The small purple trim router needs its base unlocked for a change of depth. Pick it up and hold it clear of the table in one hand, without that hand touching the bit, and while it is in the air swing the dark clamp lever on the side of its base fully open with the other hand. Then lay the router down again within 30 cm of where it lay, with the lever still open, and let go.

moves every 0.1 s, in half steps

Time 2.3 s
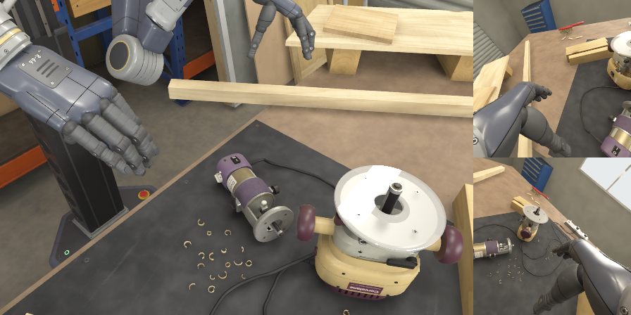C545 R461581337512599506593490466096t515488623i521606624m504606625r487607622l472604602e386596343 L523599426498596472400497496096t515512623i521394624m504394625r487393622l472396602e447605429

R498498504 L499500502t500499500i500501500m500501500r500501500
L490508493499498497500t500496501i500505501m500505500r500505500l500503502
L476520480500492496500t500495501i500506501r500505500
R499498502 L463534467500488491500t500496501m500505500r500505500l500503502
L451544454500484487500t500493501i500503500m500500501l500502501
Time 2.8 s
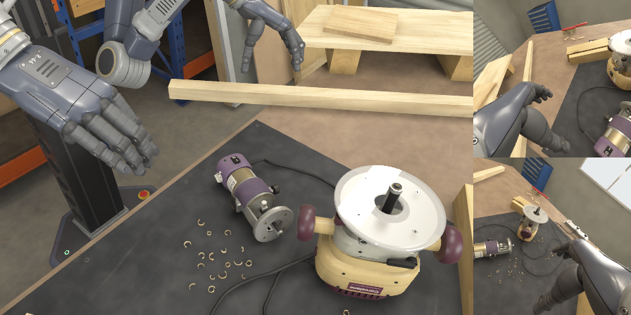C545 R461581337512599506593491466096t515488623i521606624m504606625r487607622l472604602e386596343 L518605420505596472401502489092t515507624i521401625m504399625r488399622l472399604e439611434

L445550447500482487500t500499500i500499500m500501500
L445554445500482487500i500499500m500501500
L445556445500482487500
L445554443500480487500
L449556444498480486500
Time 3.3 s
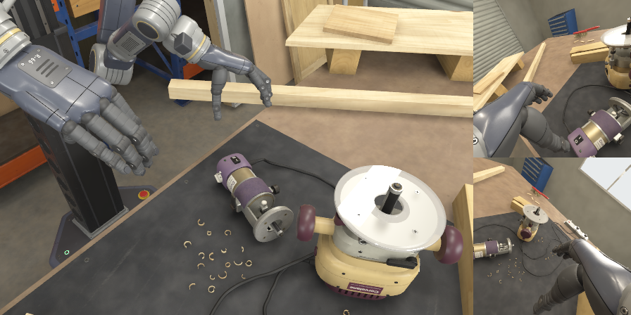C545 R461581337512599506593491466096t515488623i521606624m504606625r487607622l472604602e386596343 L503620404523594475405516472091t515506624i521400625m504400626r488400622l472400605e425624455

L454560447498480486500
L465564452499482488500
L480568459499482488500e489498499
L497562470499484488500
L508550484498486490500
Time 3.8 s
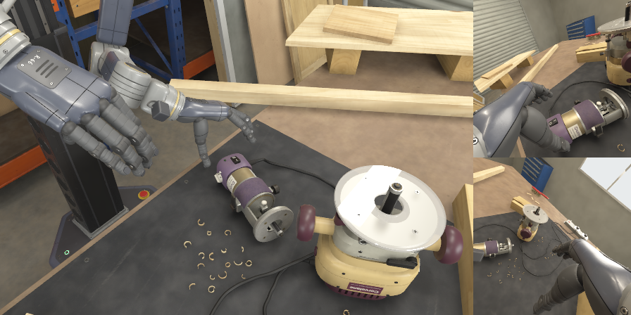C545 R461581337512599506593491466096t515488623i521606624m504606625r487607622l472604602e386596343 L498637393539590480414528457091t515506624i521400625m504400626r488400622l472400605e422625459

L510530494498492495500
L506512501
hold
hold
hold
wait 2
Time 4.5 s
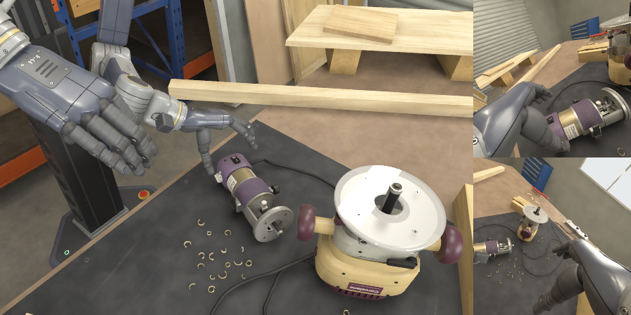C545 R461581337512599506593491466096t515488623i521606624m504606625r487607622l472604602e386596343 L499640392540589481415528455091t515506624i521400625m504400626r488400622l472400605e423625459

L500496504
hold
hold
L499502502
L504516500
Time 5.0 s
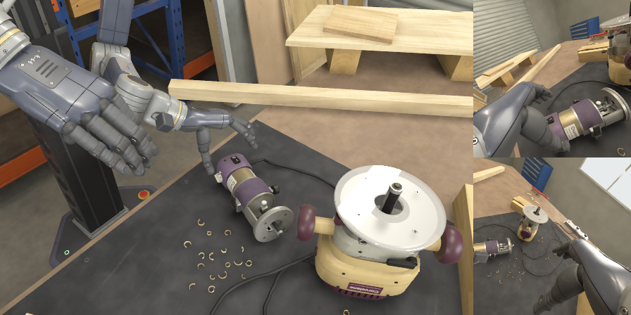C545 R461581337512599506593491466096t515488623i521606624m504606625r487607622l472604602e386596343 L499640392540589481415528455091t515506624i521400625m504400626r488400622l472400605e423625459

L513530495
L521542493
L524550492500498500500
L521548493
L519542493
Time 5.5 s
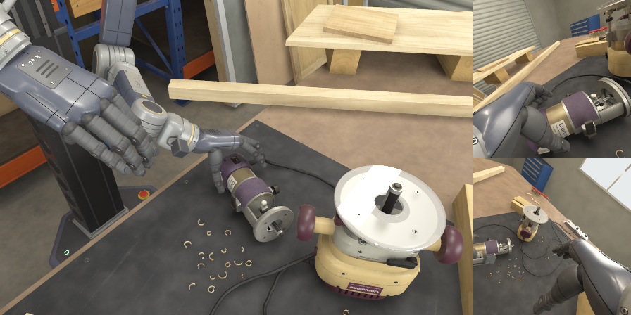C545 R461581337512599506593491466096t515488623i521606624m504606625r487607622l472604602e386596343 L505653389541589481416529454091t515506624i521400625m504400626r488400622l472400605e425625457

L516534494
L513528495
L510524498
L509520500
hold
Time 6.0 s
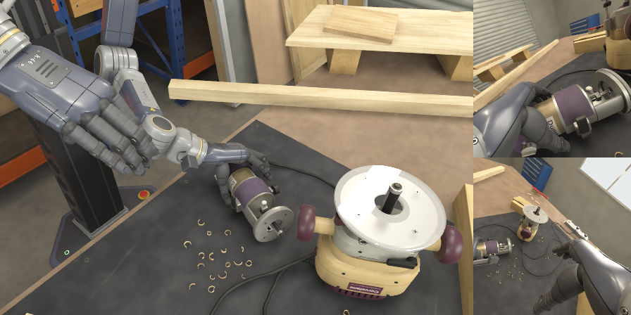C545 R461581337512599506593491466096t515488623i521606624m504606625r487607622l472604602e386596343 L508660388541589481416529454091t515506624i521400625m504400626r488400622l472399604e427624455

Ll501502501
L499500502
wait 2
Ll500501500
hold
Ll500501501
Ll499501501
hold
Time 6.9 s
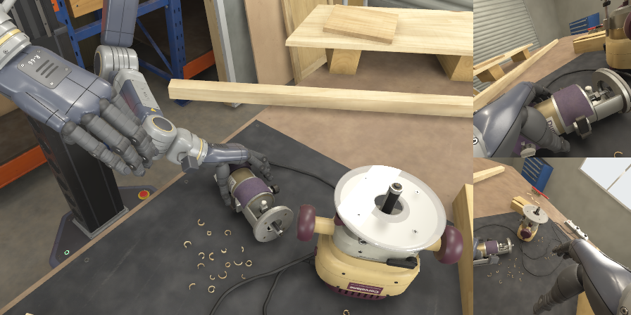C545 R461581337512599506593491466096t515488623i521606624m504606625r487607622l472604602e386596343 L508660388541589481416529454091t515506624i521400625m504400626r488400622l472401605e427624455

L499500502l500501500
Ll500500499
Ll500499500
Ll500501501
Ll500501501
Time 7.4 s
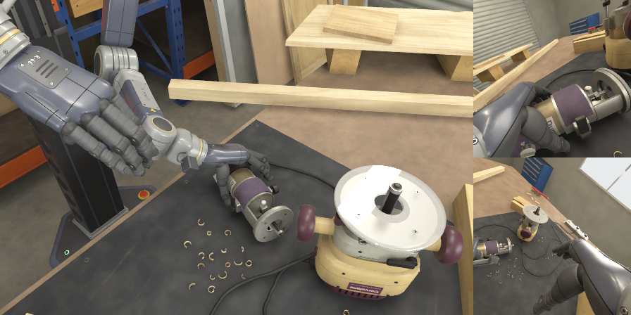C545 R461581337512599506593491466096t515488623i521606624m504606625r487607622l472604602e386596343 L508660388541589481416529454091t515506624i521400625m504400626r488400622l472400605e427624455

Ll500501501
Ll500499500
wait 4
Ll500498499
Lt500494500i500505500m500504500r500505500l500501500
L501502503l500501500
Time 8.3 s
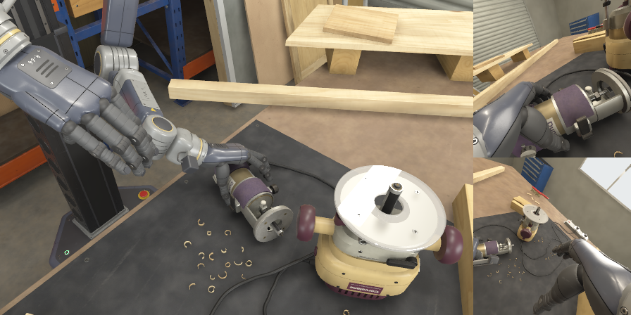C545 R461581337512599506593491466096t515488623i521606624m504606625r487607622l472604602e386596343 L508660388540589481416529454085t515503624i521404626m504402625r488403622l473402605e427624455

Lt500495500i500505500m500505500r500505500l499500500
Lt500495500i500505500m500505500r500505500l499498499
Lt499499500i500505500m500505500r500505500
Li500505500m500505500r500505500
Li500505500m500505500r500505500
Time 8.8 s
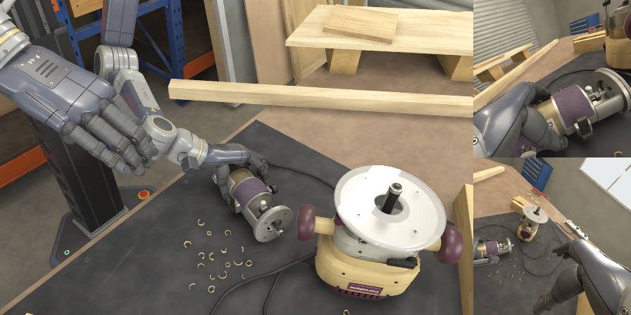C545 R461581337512599506593491466096t515488623i521606624m504606625r487607622l472604602e386596343 L508660388540590481416529454075t515500624i521411625m504410625r488410622l473403606e427624455

Rt501500500i500501500 Li500505500m500505500r500505500
Rt520512503i501507497m500504500r500501500 Li500505500m500505500r500505500
Rt550542495i502517492m500514497r499509497l499502499 Li500505500m500505500r500505500
Rt558571477i504531479m500534488r498516493l495508495 Li500505500m500505500r500505500
Rt533587458i504529478m500533485r496529483l491514489 Li500505500m500505500r500505500
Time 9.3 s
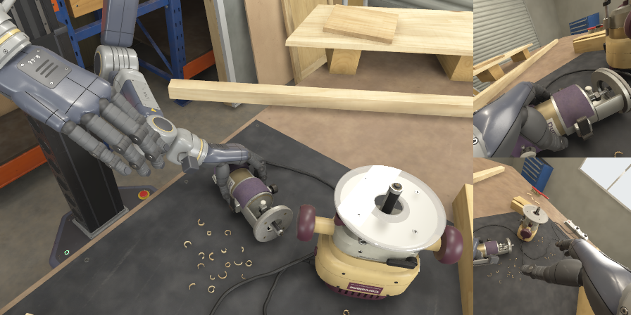C545 R461581337512599506593491466074t574541611i524628612m504632619r486620617l469609599e386596343 L508660388540590481416528454067t515500624i521419625m504418626r488418622l473402606e427624455

Rt493577456m501527483l491514486 Li500505500m500505500r500505500
Ri502509491r497519485l494509490 Li500505500m500505500r500505500
Rt482519490m500508492l497504495 Li500505500m500505500r500505500
Rt494501503i502500500m500492506r499502498 Li500505500m500505500r500505500
Rt494492511i502490508m500442522r502470518l500491506 Li501500500m500505500r500505500
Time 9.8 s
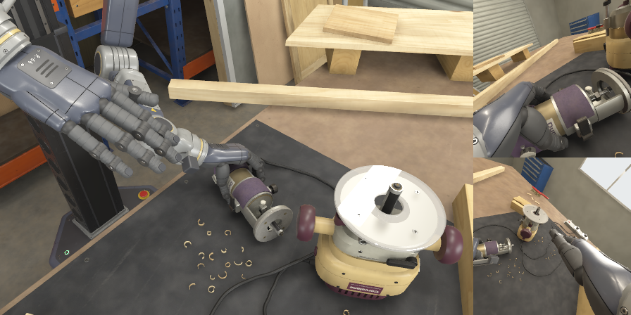C545 R461581337512599506593491466025t559600578i527637605m504644610r482641602l461618591e386596343 L508660388540590481416528454060t515501624i521425626m504426626r488426622l472402606e428624455

Rt488485515i502479515m501398498r505416512l506452514 Li500499500m500505500r500505500
Rt479481514i502481512m501407454r507400470l515423489 Lm500505500r500505500
Rt481486508i501485507m496451440r506432443l515434458 Lt500499500m500505500r500499500
Rt488492503i500493502m499489465l514471453 Lm500506500r500499500
Rt494497500i500498500m501500488 Lm500503500
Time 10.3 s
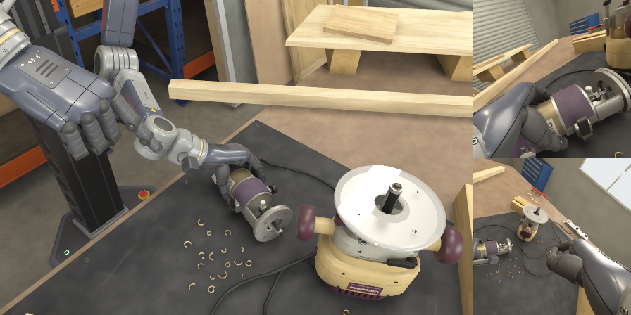C545 R461581337512599506593491466000t534580594i528607624m505539568r490536565l479536561e386596343 L508660388540589481416529454058t515501624i521424626m504432626r488427622l472402606e428624455

Rt498497500i501502498m501501495l500501491 Lt500493501i500503500m500501499r500501500l500501501
Rt499499499r500501495l500501496 Lt501486501i500507499m500502498r500502499
Rt500499501l500501497 Lt501470499i500514497m500507497r500504499l500502501
Rt500499500i500504497 Lt503456493i500521494m500512495r500506499
Ri500504497 Lt502457493i500521494m500514495r500507499
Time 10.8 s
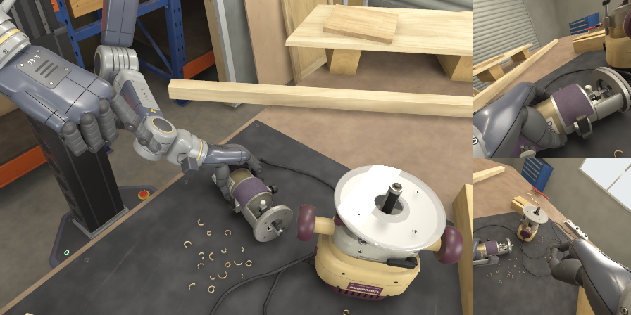C545 R461581337512599506593491466000t533578594i528606624m506541564r491537559l478538555e386596343 L508661388540590482416529455048t516493624i520429625m504432625r488428622l473402606e428624455

Ri500504497 Lt501460493r500508498l500503501
Ri501504497 Ll500504502
Ll499502501
R500502509 L502492505l499511504
R503512517505496498500 L502480505t500461493l499503501
R506524525510492498500 L502466505t499461493l500503501
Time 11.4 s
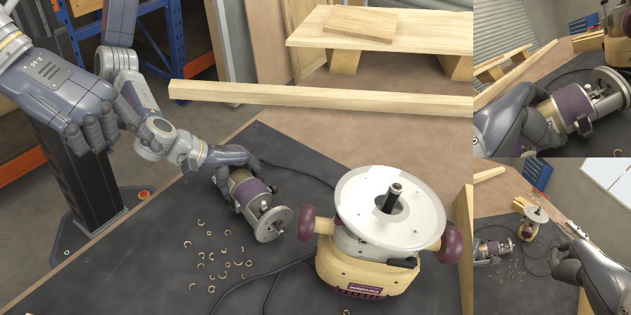C545 R461582338513599508594491467000t533578594i529606624m506541564r491537559l478538554e386597344 L508661388540590482415529455048t517493624i520429625m503433626r488429622l472408608e428624455

R509532533514490498500 L501444503495502497500t498460493l501504501e489494495
R508538539517488497500 L497428501495508496500t502459493m501511495r500505499l500508502
R508542544520488496500 L493414501495518491500
R510544545520488496500 L494422504496524489500
R512546544520486496500 L496436503495528487500
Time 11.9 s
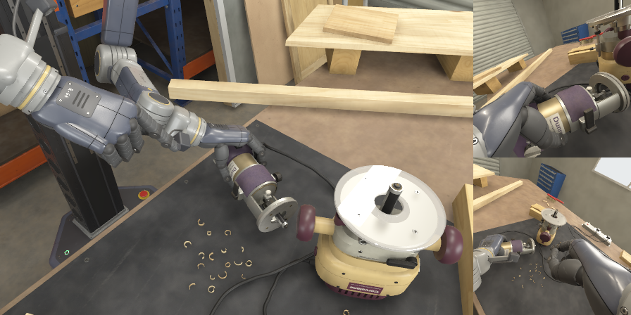C545 R465594349514596526597493476000t533578594i529606624m506541564r491537559l478538554e385607352 L508646387542588477412532465051t517495624i520426625m503432626r488430621l473412609e426625459

R513548542520486496500 L500450504495530487500
R512548544520486496500 L500456504495532487500
R512546544521486497500 L498458504495530487500r500505499l499504501
R512546544520488496500 L497462505495530487500
R512546544517488497500 L497462505494528488500
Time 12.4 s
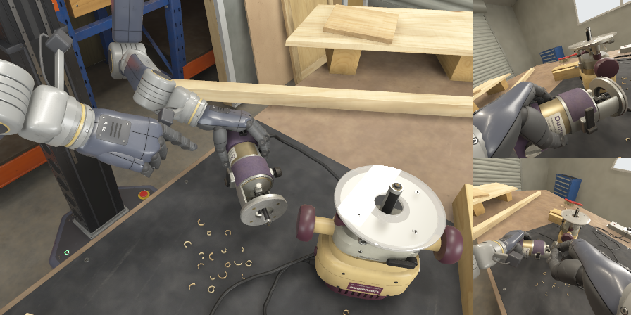C545 R469607360512588546599493488000t533578594i529606624m506541564r491537559l478538554e384616362 L509637387543583464410543492053t517497625i520426625m503431626r488431621l473413609e431630472

R515542543517490497500 L497466505496524489500
R519538540514492498500 L498470504495520491500
R518534535510494498500 L498476504495516493500
R518528535508494497500 L496480503495510496500
R518524533505496498500
